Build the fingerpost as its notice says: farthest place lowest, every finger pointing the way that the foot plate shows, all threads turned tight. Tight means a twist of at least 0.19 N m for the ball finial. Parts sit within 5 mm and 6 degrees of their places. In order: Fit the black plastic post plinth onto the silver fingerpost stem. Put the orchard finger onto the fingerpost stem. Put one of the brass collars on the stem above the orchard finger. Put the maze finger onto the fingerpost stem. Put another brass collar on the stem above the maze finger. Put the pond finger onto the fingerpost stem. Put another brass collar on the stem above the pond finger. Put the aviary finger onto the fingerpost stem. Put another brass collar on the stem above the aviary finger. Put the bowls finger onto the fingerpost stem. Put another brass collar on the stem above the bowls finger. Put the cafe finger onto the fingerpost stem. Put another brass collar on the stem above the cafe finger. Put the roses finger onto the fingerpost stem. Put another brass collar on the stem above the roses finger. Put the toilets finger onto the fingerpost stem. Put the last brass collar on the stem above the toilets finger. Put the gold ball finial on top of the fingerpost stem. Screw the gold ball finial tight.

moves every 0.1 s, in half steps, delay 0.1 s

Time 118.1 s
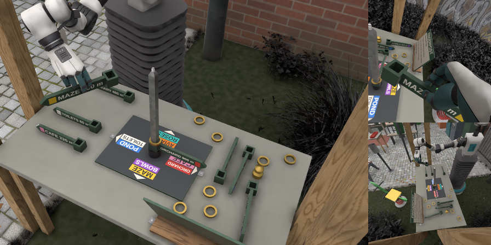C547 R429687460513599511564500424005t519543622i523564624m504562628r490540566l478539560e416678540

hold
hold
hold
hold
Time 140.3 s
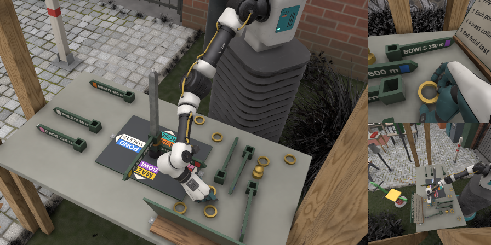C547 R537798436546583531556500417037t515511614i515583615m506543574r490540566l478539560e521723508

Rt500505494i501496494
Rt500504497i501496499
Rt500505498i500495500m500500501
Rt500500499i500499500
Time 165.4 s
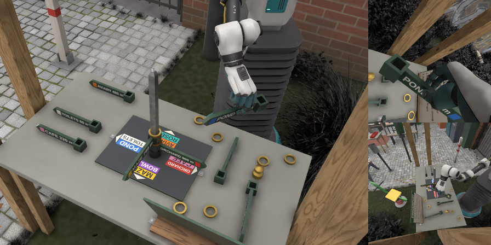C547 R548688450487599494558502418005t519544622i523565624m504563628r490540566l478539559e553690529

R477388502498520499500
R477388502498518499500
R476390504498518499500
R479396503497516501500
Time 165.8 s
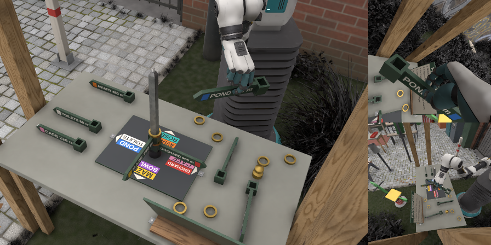C547 R543667449487599495546502411005t520544622i523565624m504563628r490540566l478539559e553672527

R483408503497514501500
R488428501498510499500
R492446503498506499500
R495470502
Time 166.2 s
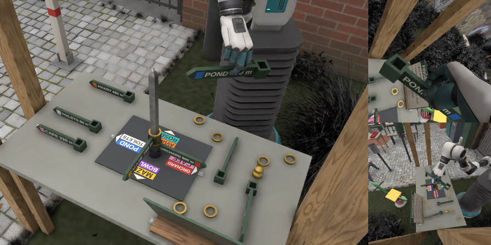C547 R540653449487599495540501408005t520544622i523565624m504563628r490540566l478539559e553657528

hold
hold
hold
hold
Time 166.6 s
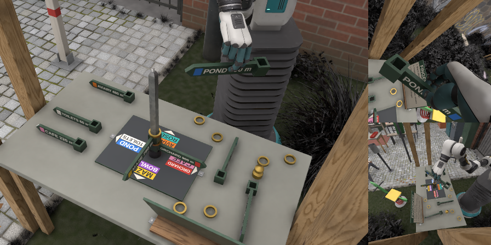C547 R539651449487599495539500408005t520544622i523565624m504563628r490540566l478539559e553655528

hold
R504494506
R505494507
hold
hold
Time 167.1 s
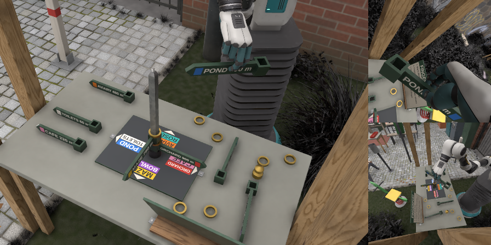C547 R539651449487599495539500408005t520544622i523565624m504563628r490540566l478539559e553656528

hold
B500500499
B500500492
B500500479
B500500465
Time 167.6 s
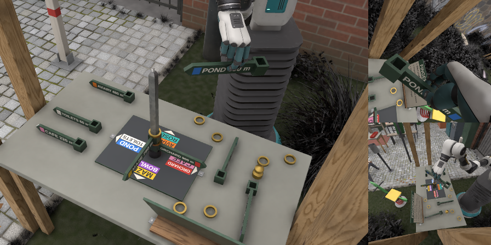C547 R535651451487599495537500407005t520544622i523565624m504563628r490540566l478539559e551656529

B499500452
B499499440
B499499432
B500500429
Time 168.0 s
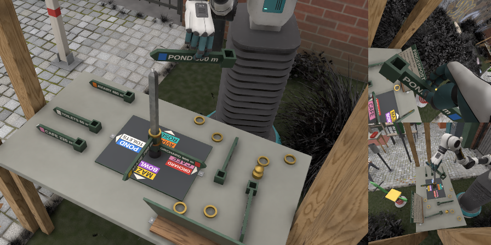C547 R507651466486599497520500402005t520544622i523565624m504563628r490540566l478539559e536656540

B500500428
B500499429
B499499434
B499500443
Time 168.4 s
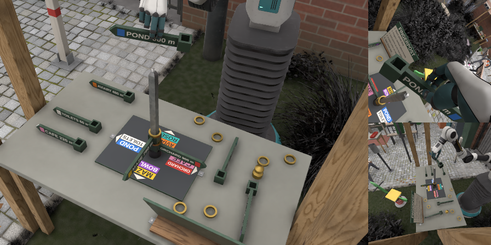C547 R478651489486599500500500400005t520544622i523565624m504563628r490540566l478539559e521656556

B499500454
B500500467
B500500483
hold
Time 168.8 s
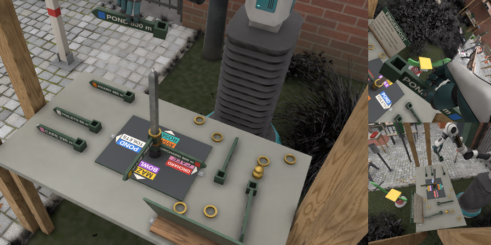C547 R465651504486599502489500401005t520544622i523565624m504563628r490540566l478539559e516656565

hold
hold
hold
hold
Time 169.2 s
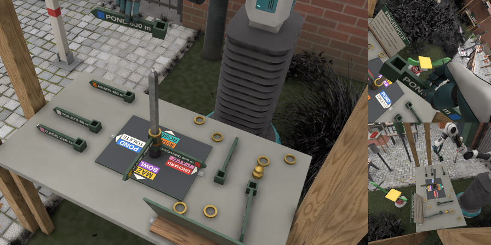C547 R465651503486599502489500401005t520544622i523565624m504563628r490540566l478539559e516656565

hold
hold
hold
R505502494497506501500
R506514483493512501500
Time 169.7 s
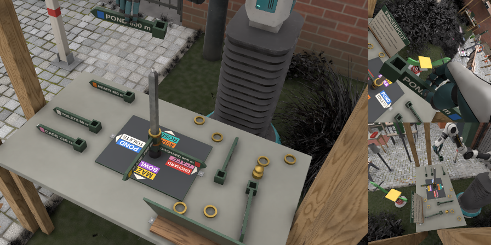C547 R465651503486599502489500401005t520544622i523565624m504563628r490540566l478539559e516657565

R503528472488518501500
R498536468486520502500
R494536463484520505500
R494534463484520505500
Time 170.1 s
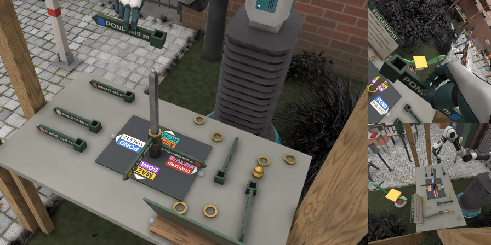C547 R464658497485599496477492403005t520544622i523565624m504563628r490540566l478539559e517667563

R496530471487516504500
R500530482490510502500
R504518493495506502500
hold
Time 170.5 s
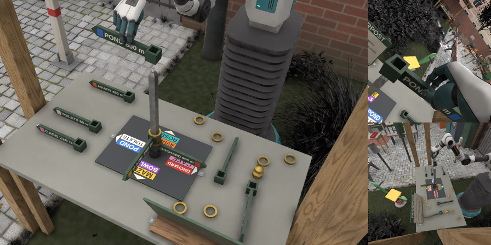C547 R463666491482598489468484407005t520544622i523565624m504563628r490540566l478539559e519675562

hold
hold
hold
R505506503500500504500
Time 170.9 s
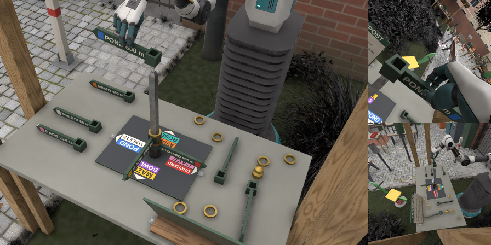C547 R463666491481598489467483407005t520544622i523565624m504563628r490540566l478539559e519675562

R505518503498500508500
R505528503
R505526503500500504500
R503526504
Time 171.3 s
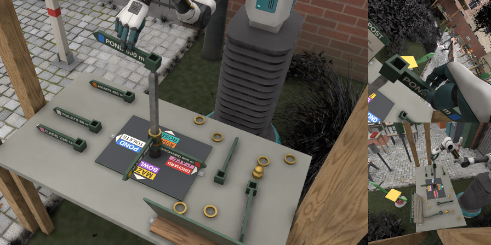C547 R463672491477597489468481407005t520544622i523565624m504563628r490540566l478539559e520682562

R504526502
R504526502
R504526502
R504526502
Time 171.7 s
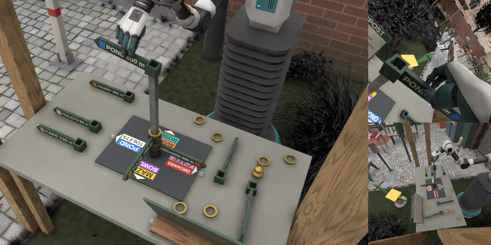C547 R463678491477597489468482407005t520544622i523565624m504563628r490540566l478539559e520688563

R504524502
R505526503
R505526503501500503500
R506528501
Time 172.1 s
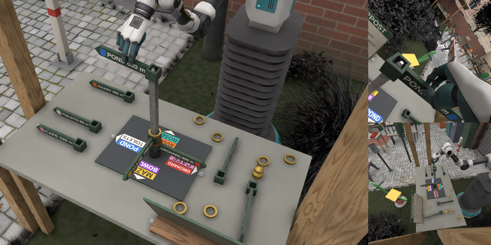C547 R463684492477597489468481407005t520544622i523565624m504563628r490540566l478539559e521693564

R507528499501498503500
R507528499501498503500
R510526498
R510516498
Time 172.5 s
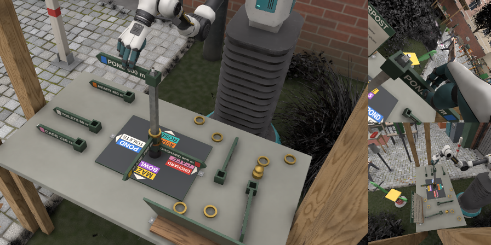C547 R463690492475596489468481407005t519544622i523565624m504563628r490540566l478539559e521697565

hold
R509496500
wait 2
R507502499
R507510499
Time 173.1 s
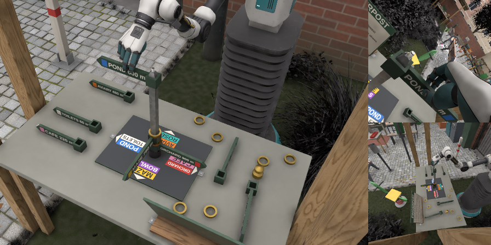C547 R463692492475596489468481407005t519544622i523566624m504563629r490540566l478539559e522699566

R507524499
R507530499
R507536499
R509540500
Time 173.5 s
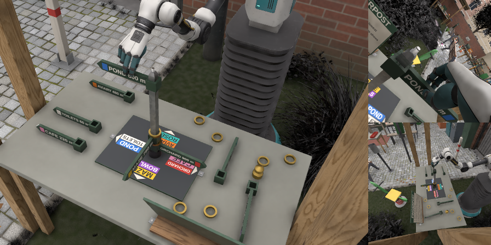C547 R463698492475596489468481407005t519544622i523565624m504563629r490540566l478539559e522703568

R509542500
R508542497
R508542497
R507542499
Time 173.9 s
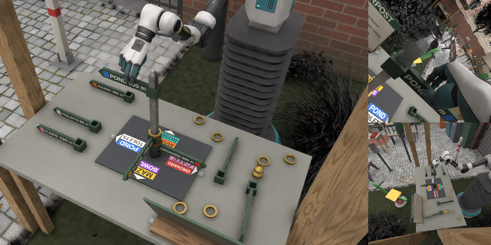C547 R463706492475596489468481407005t519544622i523565624m504563629r490540566l478539559e523708569

R509542500
R507540499
R507542499
R507542499
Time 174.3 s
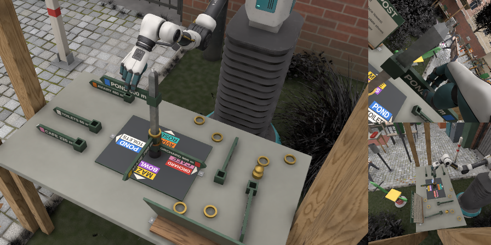C547 R463716491475596489468481407005t519544622i523565624m504563629r490540566l478539559e525714573

R507542499
R507542499
R507542499
R507542499
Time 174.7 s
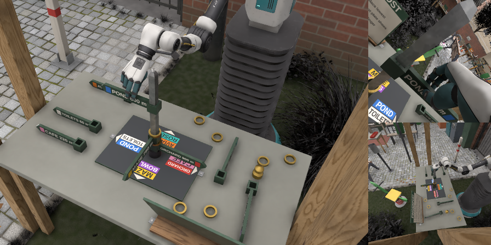C547 R463726492475596489468481407005t519544622i523565624m504563629r490540566l478539559e526718575

R507542499
R507542499
R509542500
R507540499
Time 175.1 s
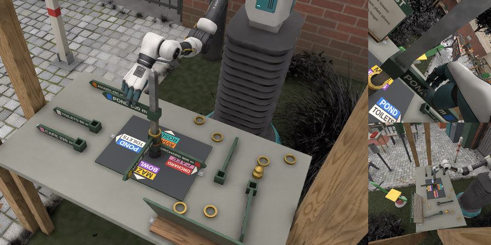C547 R463734492475596489468482407005t519544622i523565624m504563629r490540566l478539559e527721577

R507542499
R507542499
R507542499498500499500
R507542499497500496500
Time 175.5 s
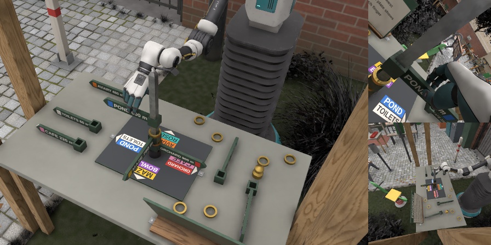C547 R463744492475596489468481407005t519544622i523565624m504563629r490540566l478539559e528725580

R507538499498500495500
R507532499497500492500
R507520499
hold
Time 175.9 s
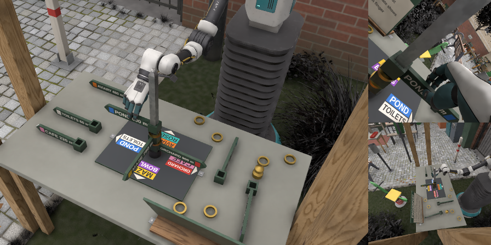C547 R463752492479597488467481407005t519544622i523565624m504563628r490540566l478539559e528726581

hold
R507496499
hold
R507498499t501513494i499492497m500494498
R507496499t499500500i500499500m500499500
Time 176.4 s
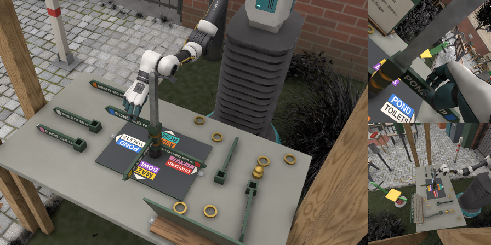C547 R463753492479597487467481408005t519544622i523566624m504563628r490540566l478539559e528726581

R507494499t500498500i500502500m500502500
R507492499t500496500i500504500m500504499
R506482501t499485501i500511501m500513498
R507468504t498477501i500517501m501513497
